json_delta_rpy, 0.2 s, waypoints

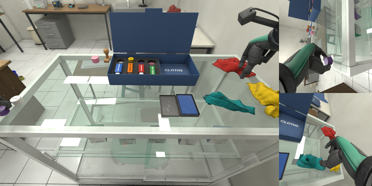R 453 -352 163, -1 1 -100, 90 -43 -1, 33, tips 15 14 125, 15 80 125, 7 43 74, -10 40 66, -21 39 59. L 381 517 34, 39 32 -87, -64 77 -1, 16, tips 15 -24 124, 15 -66 125, 7 -44 65, -9 -40 58, -21 -40 53. Base. Head 0 44. Camera 94 0 414, 70 0 -71, 0 -100 0

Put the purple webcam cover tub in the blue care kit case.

{"right": {"position": {"x": 0.0, "y": -0.3, "z": -0.1}, "thumb": {"thumb_x": 0.1, "thumb_y": -0.1, "thumb_z": 0.0}, "index": {"index_x": 0.0, "index_y": 0.1, "index_z": 0.0}, "middle": {"middle_x": 0.0, "middle_y": 0.0, "middle_z": 0.1}, "ring": {"ring_x": -0.1, "ring_y": 0.0, "ring_z": 0.0}, "little": {"little_x": 0.7, "little_y": 0.1, "little_z": -0.5}}, "left": {"position": {"x": -0.4, "y": -0.5, "z": 25.4}, "grip": 0.01, "thumb": {"thumb_x": 0.7, "thumb_y": -10.8, "thumb_z": -2.2}, "index": {"index_x": 1.4, "index_y": 10.4, "index_z": -2.7}, "middle": {"middle_x": 0.0, "middle_y": 0.0, "middle_z": -1.7}, "ring": {"ring_x": 0.0, "ring_y": -0.9, "ring_z": -0.9}, "little": {"little_x": 0.2, "little_y": -0.4, "little_z": -1.2}}, "base": {"forward": -0.2, "left": 0.1, "turn_left": 0.0}}
